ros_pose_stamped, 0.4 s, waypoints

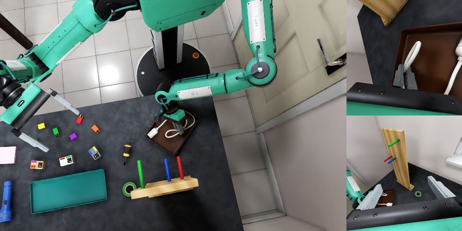R 459 -484 482, 74 51 -45, 58 -81 4, 110. L 501 -150 41, 69 8 -72, -61 -49 -63, 6. Camera 669 -240 1092, -23 8 -97, 34 94 0
right_pose: {position: {x: 0.4591, y: -0.4843, z: 0.4815}, orientation: {x: -0.808, y: -0.270, z: -0.504, w: 0.144}}
right_gripper: {position: 0.1100}
left_pose: {position: {x: 0.5012, y: -0.1501, z: 0.0406}, orientation: {x: -0.807, y: 0.457, z: -0.302, w: 0.218}}
left_gripper: {position: 0.0056}

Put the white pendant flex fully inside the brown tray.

right_pose: {position: {x: 0.4590, y: -0.4841, z: 0.4816}, orientation: {x: -0.807, y: -0.271, z: -0.504, w: 0.144}}
left_pose: {position: {x: 0.5077, y: -0.1511, z: 0.0417}, orientation: {x: -0.811, y: 0.450, z: -0.304, w: 0.218}}
left_gripper: {position: 0.0000}
